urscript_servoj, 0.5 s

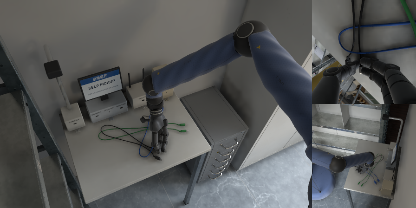R joints 92 19 -133 82 -54 35 -154, 701 -119 15, -46 13 -88, 51 -78 -38, 1, tips 0 -22 179, 15 -1 168, -15 3 173. Torso joints 875. Base. Camera 166 247 1166, 53 -33 -78, -51 -86 2
servoj([1.6137, 0.3378, -2.3168, 1.4395, -0.9450, 0.6131, -2.6849])
rq_move(254)
set_thumb([0.000, -0.022, 0.179])
set_index([0.015, -0.001, 0.168])
set_middle([-0.015, 0.003, 0.173])
set_torso([0.875])
set_base([0.000, 0.000, 0.0000])

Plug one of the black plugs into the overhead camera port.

servoj([1.6542, 0.3537, -2.3063, 1.4794, -0.9653, 0.6258, -2.6724])
rq_move(255)
set_thumb([0.000, 0.005, 0.169])
set_index([0.015, -0.010, 0.165])
set_middle([-0.015, -0.003, 0.167])
set_base([0.000, 0.000, 0.0002])
